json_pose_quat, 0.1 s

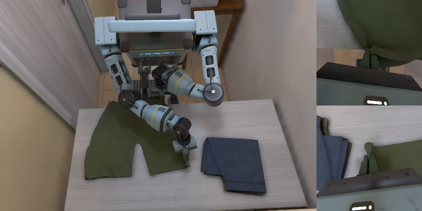R 640 128 51, 51 12 -85, 21 -98 0, 4. L 285 19 40, 31 3 -95, -18 -98 -9, 2. Base. Camera 896 7 1153, -46 -1 -89, 4 100 -3
{"right": {"position": [0.640, 0.128, 0.051], "rotation": [0.031, -0.957, -0.102, -0.271], "gripper": 0.004}, "left": {"position": [0.285, 0.019, 0.040], "rotation": [0.033, -0.983, 0.096, -0.156], "gripper": 0.002}, "base": [0.000, 0.000, 0.000]}

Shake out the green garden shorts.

{"right": {"position": [0.641, 0.124, 0.072], "rotation": [0.032, -0.959, -0.097, -0.266], "gripper": 0.001}, "left": {"position": [0.286, 0.015, 0.052], "rotation": [0.030, -0.976, 0.158, -0.146], "gripper": 0.000}}
